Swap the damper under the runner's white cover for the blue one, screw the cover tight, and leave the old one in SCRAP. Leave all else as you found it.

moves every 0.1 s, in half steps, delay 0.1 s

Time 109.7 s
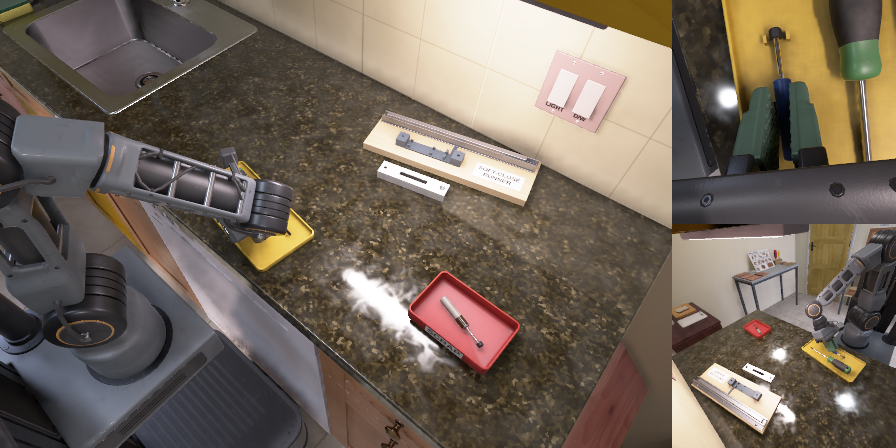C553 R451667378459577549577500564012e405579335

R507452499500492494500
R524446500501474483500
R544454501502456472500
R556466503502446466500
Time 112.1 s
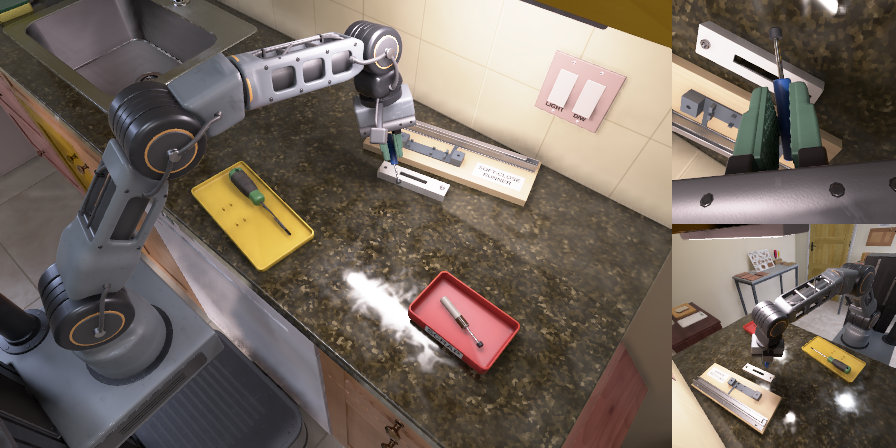C553 R525649402525595480405521477012e444601365

R546496539468442488500
R543500542465442488500
R542504543464444490500
R539514543462448491500
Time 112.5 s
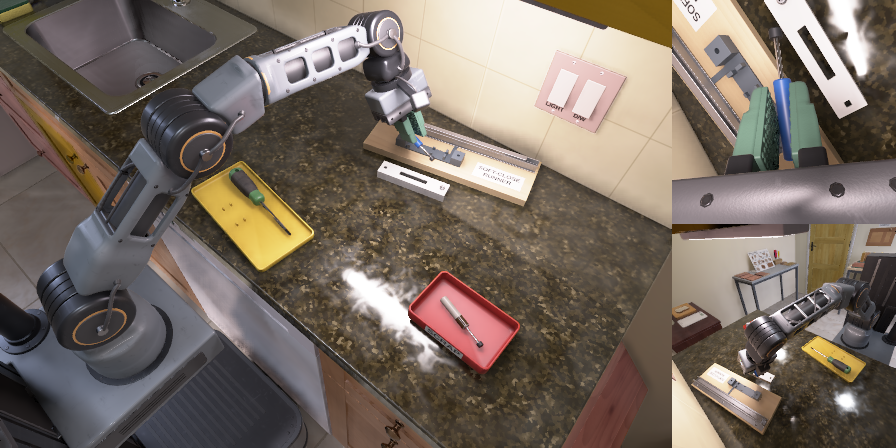C553 R534649410541587474423517438012e447608371

R533528540464454492500
R520542528475468493500
R509548513489484497500
R504530504
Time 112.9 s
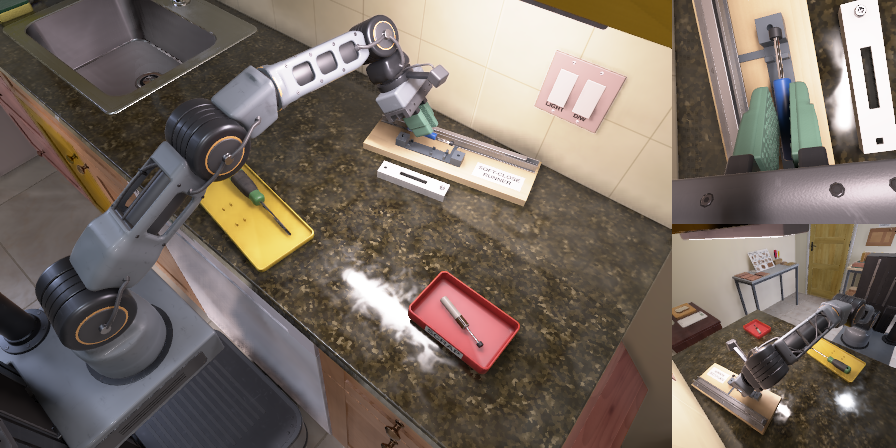C553 R541656419556577469450501413012e450617378

R501512501500500500500
hold
R499500499500500500500
hold
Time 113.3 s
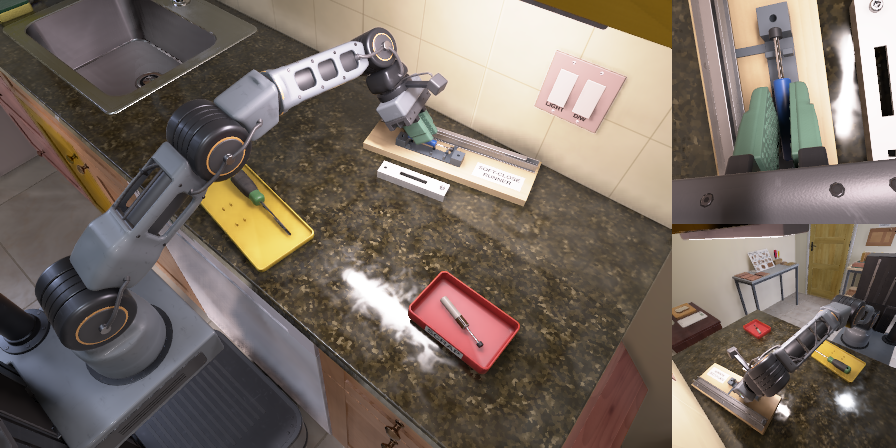C553 R541659419556577469451501413012e450618378

hold
R501508501
R500518503
R501522501
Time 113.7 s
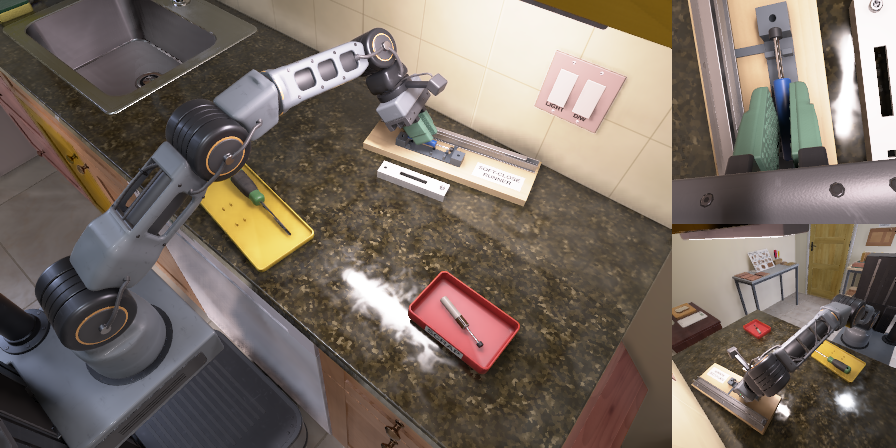C553 R541660419556577469451501413012e450618378

R500520500
R500512500
R500504500
hold
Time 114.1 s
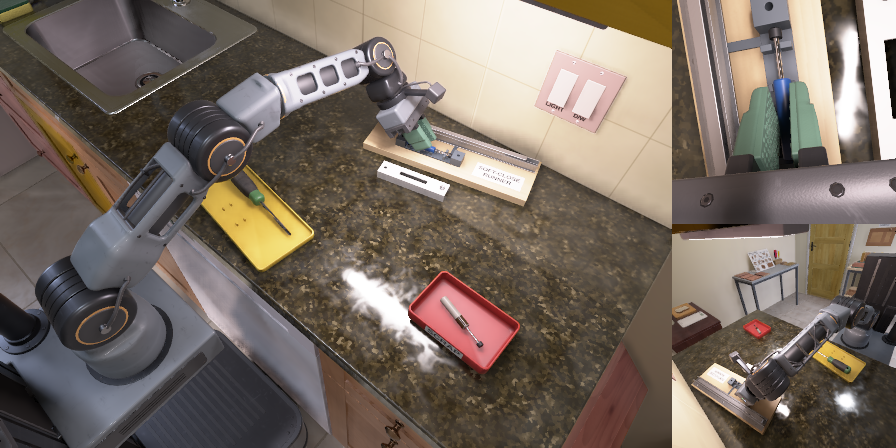C553 R541664419556577469451501413012e450618378

hold
R500500500500500500510
hold
hold
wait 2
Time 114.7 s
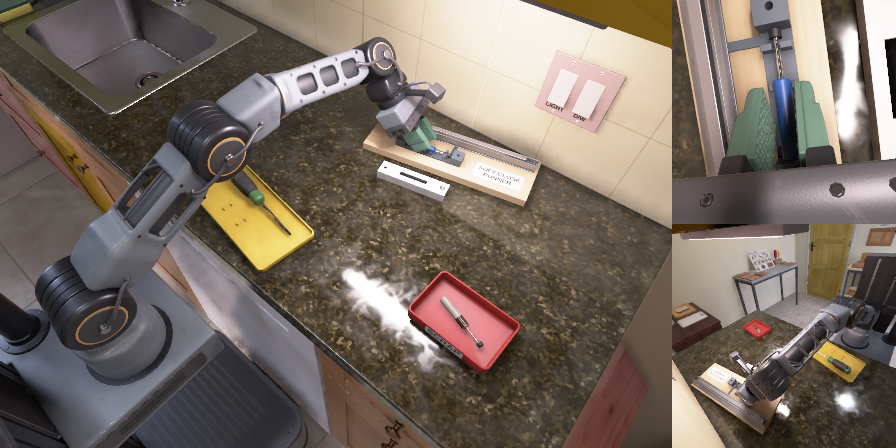C553 R541664419556577469451501413022e450618378

hold
hold
hold
R500482500500500500519
R500464494
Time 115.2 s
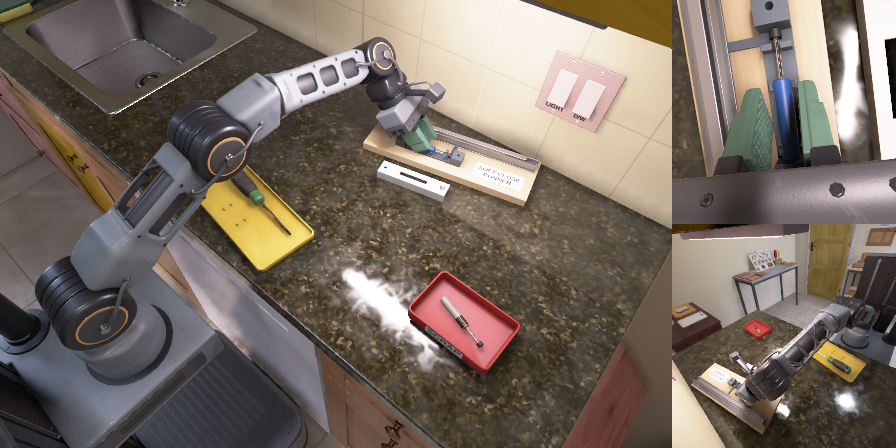C553 R541664419556577469451501413022e450618378

R499460472497502497500
R497466443496502493500
R490472420495500491500
R481484413495500491500
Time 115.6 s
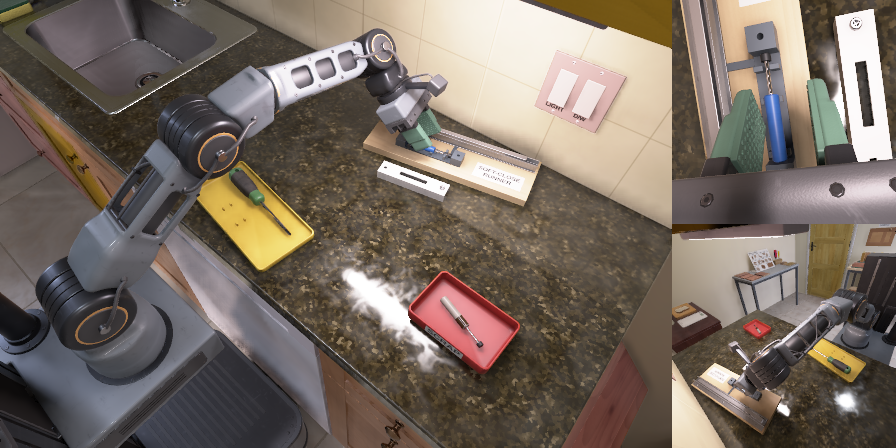C553 R541656413558575467450501413038e448611374

R482508435495500494500
R491528466497500497500
R496524487
hold
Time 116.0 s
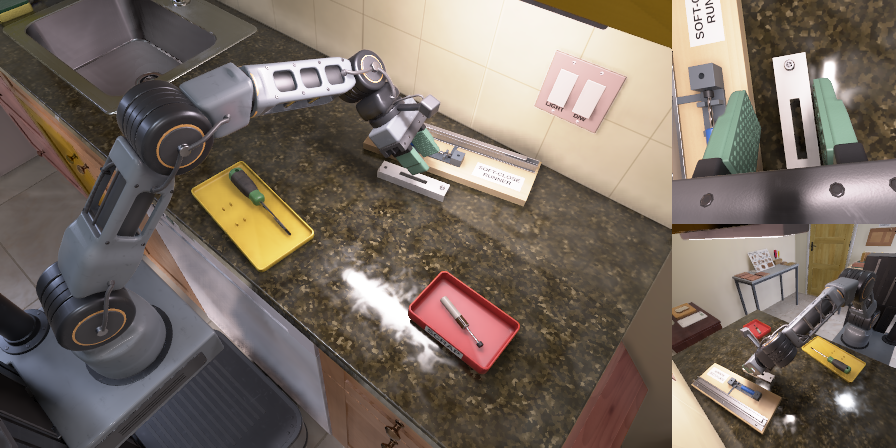C553 R538657399562571466451500413041e442600366

hold
hold
R499518499
R499536499
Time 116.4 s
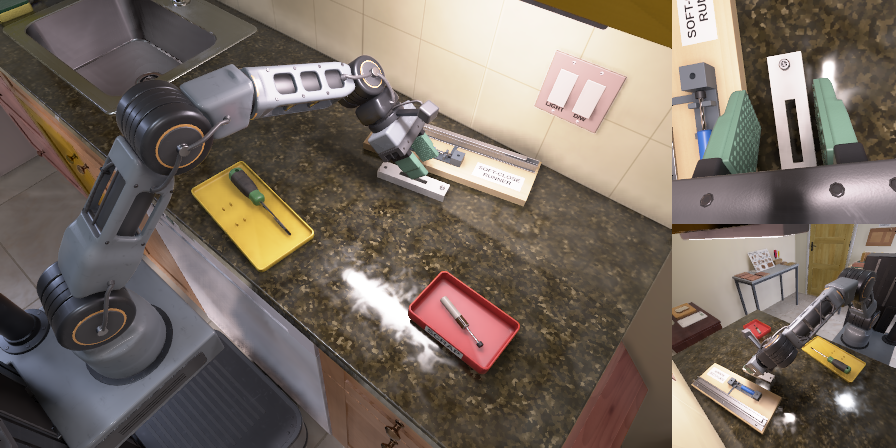C553 R538658398562571466451501413041e442600366

R500540500
R500534500
R500524500
R500516500
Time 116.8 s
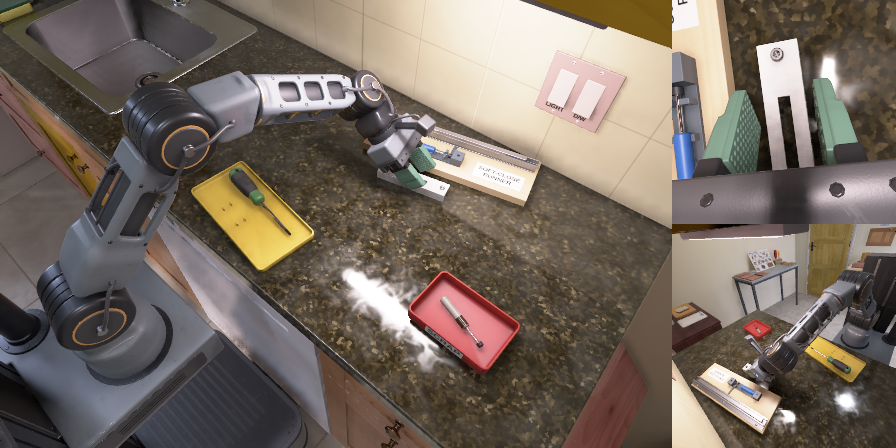C553 R537666398562571465451500413041e443602367

R500508500
hold
hold
R500500500500500500494
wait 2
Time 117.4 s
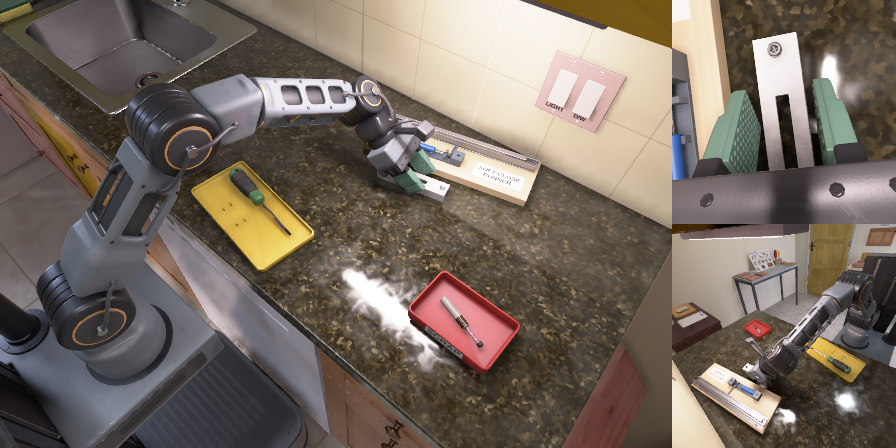C553 R538668398562571465451500413041e444602367

hold
R499500499500500500494
R499500499500500500494
R500500500500500500494
